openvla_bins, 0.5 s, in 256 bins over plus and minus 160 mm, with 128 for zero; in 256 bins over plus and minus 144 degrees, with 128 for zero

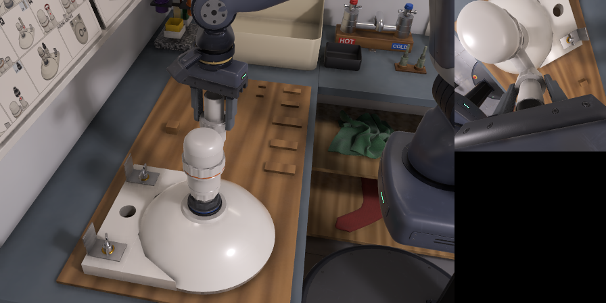R -25 -63 842, -2 76 65, -91 -29 31, 55. Base. Camera 1494, 2 -76 -65

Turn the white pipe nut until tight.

128 128 129 127 160 155 113 128 128 128
